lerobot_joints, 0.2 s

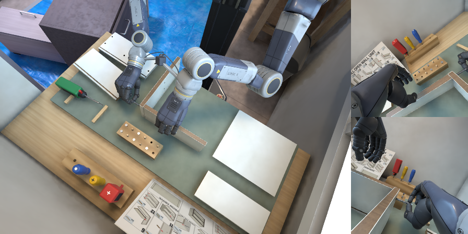R joints 96 41 -127 104 -38 -25 96, 503 -195 113, 55 25 -80, 84 -16 53, 0, tips 18 36 106, 19 52 108, 7 44 67, -10 42 60, -22 41 54. L joints -3 47 -46 84 10 -88 39, 542 -34 194, 0 0 -100, -98 19 0, 33, tips 15 -23 124, 21 -71 125, 4 -71 125, -13 -71 122, -27 -74 109. Torso joints 681. Base. Camera 762 39 840, -35 -7 -93, -38 92 7
{"right_j1.pos": 96.4, "right_j2.pos": 41.5, "right_j3.pos": -126.7, "right_j4.pos": 104.4, "right_j5.pos": -37.8, "right_j6.pos": -25.1, "right_j7.pos": 95.8, "right_grip.pos": 0, "right_thumb_x.pos": 17.6, "right_thumb_y.pos": 36.3, "right_thumb_z.pos": 106.3, "right_index_x.pos": 19.1, "right_index_y.pos": 52.4, "right_index_z.pos": 107.9, "right_middle_x.pos": 6.7, "right_middle_y.pos": 44.1, "right_middle_z.pos": 67.3, "right_ring_x.pos": -9.8, "right_ring_y.pos": 41.5, "right_ring_z.pos": 60.1, "right_little_x.pos": -21.8, "right_little_y.pos": 40.7, "right_little_z.pos": 54.4, "left_j1.pos": -2.8, "left_j2.pos": 46.6, "left_j3.pos": -45.8, "left_j4.pos": 84.5, "left_j5.pos": 10.2, "left_j6.pos": -88.1, "left_j7.pos": 38.6, "left_grip.pos": 35, "left_thumb_x.pos": 15.5, "left_thumb_y.pos": -22.8, "left_thumb_z.pos": 124.1, "left_index_x.pos": 21.0, "left_index_y.pos": -71.1, "left_index_z.pos": 125.3, "left_middle_x.pos": 3.9, "left_middle_y.pos": -70.9, "left_middle_z.pos": 125.4, "left_ring_x.pos": -12.8, "left_ring_y.pos": -70.9, "left_ring_z.pos": 121.5, "left_little_x.pos": -27.2, "left_little_y.pos": -73.6, "left_little_z.pos": 109.1, "t1.pos": 681.3, "forward.pos": 0.0, "left.pos": 0.0, "turn_left.pos": 0.0}

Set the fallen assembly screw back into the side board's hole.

{"right_j1.pos": 95.7, "right_j2.pos": 40.7, "right_j3.pos": -126.6, "right_j4.pos": 104.4, "right_j5.pos": -37.9, "right_j6.pos": -26.0, "right_j7.pos": 95.3, "right_grip.pos": 0, "right_thumb_x.pos": 17.8, "right_thumb_y.pos": 39.1, "right_thumb_z.pos": 105.2, "right_index_x.pos": 19.7, "right_index_y.pos": 49.5, "right_index_z.pos": 106.2, "right_middle_x.pos": 6.7, "right_middle_y.pos": 44.1, "right_middle_z.pos": 67.5, "right_ring_x.pos": -9.9, "right_ring_y.pos": 41.5, "right_ring_z.pos": 60.2, "right_little_x.pos": -21.6, "right_little_y.pos": 40.6, "right_little_z.pos": 54.5, "left_j1.pos": -2.8, "left_j2.pos": 46.6, "left_j3.pos": -45.8, "left_j4.pos": 84.5, "left_j5.pos": 10.1, "left_j6.pos": -88.1, "left_j7.pos": 38.6, "left_grip.pos": 35, "left_thumb_x.pos": 15.5, "left_thumb_y.pos": -22.6, "left_thumb_z.pos": 124.1, "left_index_x.pos": 21.0, "left_index_y.pos": -71.3, "left_index_z.pos": 125.3, "left_middle_x.pos": 4.1, "left_middle_y.pos": -70.3, "left_middle_z.pos": 125.6, "left_ring_x.pos": -12.9, "left_ring_y.pos": -71.0, "left_ring_z.pos": 121.5, "left_little_x.pos": -27.7, "left_little_y.pos": -73.2, "left_little_z.pos": 109.3, "t1.pos": 681.3, "forward.pos": 0.0, "left.pos": 0.0, "turn_left.pos": 0.0}
